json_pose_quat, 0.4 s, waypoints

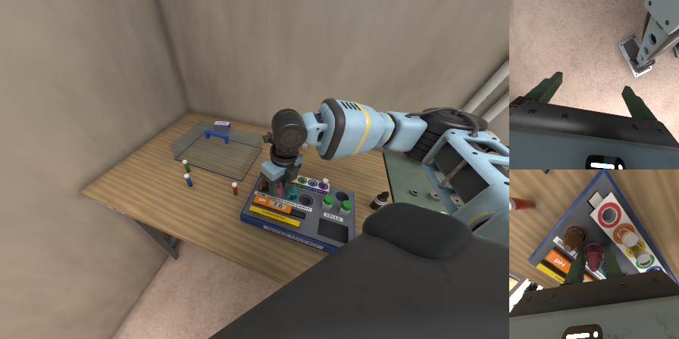R 449 -256 856, 0 1 -100, 18 -98 -1, 33. L 1 290 350, 33 -2 -94, -63 -75 -21, 110. Base. Camera 200 -39 1269, 62 -33 -71, -48 -88 0
{"right": {"position": [0.449, -0.256, 0.856], "rotation": [0.003, -0.996, -0.088, -0.001], "gripper": 0.033}, "left": {"position": [0.001, 0.290, 0.350], "rotation": [0.050, -0.921, 0.350, -0.162], "gripper": 0.110}, "base": [0.000, 0.000, 0.000]}

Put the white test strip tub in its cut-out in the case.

{"right": {"position": [0.453, -0.261, 0.920], "rotation": [0.003, -0.998, -0.070, -0.002]}}
